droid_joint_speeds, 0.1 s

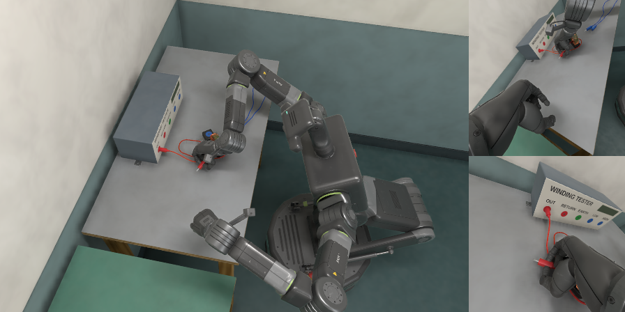R joints 146 23 -109 113 -97 91 -46, 550 -79 831, 14 14 -98, 71 -70 0, 0, tips 17 34 106, 18 56 108, 6 43 66, -10 40 59, -21 40 53. L joints 156 60 -110 96 -48 74 160, 520 237 941, -9 -6 -99, -54 84 0, 12, tips 15 -28 124, 15 -66 126, 6 -44 74, -10 -40 66, -21 -39 60. Torso joints 70. Base. Camera 501 745 2056, -5 -57 -82, -100 8 1

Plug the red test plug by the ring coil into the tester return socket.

[0.15, 0.04, 0.08, -0.29, 0.12, 0.19, 0.13, 1.00, 0.000, 0.000, 0.000, 0.000, 0.000, 0.000, 0.000, 0.000, 0.000, 0.000, 0.000, 0.000, 0.000, 0.000, 0.000, 0.00, 0.00, 0.00, 0.00, 0.00, 0.00, 0.00, 0.88, 0.000, 0.000, 0.000, 0.000, 0.000, 0.000, 0.000, 0.000, 0.000, 0.000, 0.000, 0.000, 0.000, 0.000, 0.000, 0.000, 0.000, 0.000, 0.00]
